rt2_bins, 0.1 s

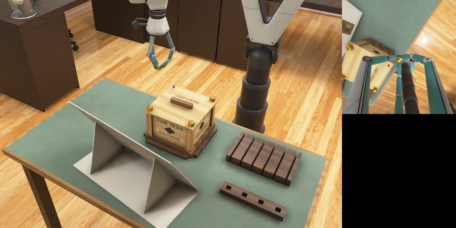R 250 -364 1016, 0 0 -100, -99 12 0, 16, tips 0 -14 198, 12 7 199, -13 8 198. Base. Camera 1285 149 1691, -71 -32 -62, -41 91 0

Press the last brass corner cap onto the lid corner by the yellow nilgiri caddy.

0 131 141 128 128 128 128 254 128 128 128 128 128 128 128 128 128 128 128 128
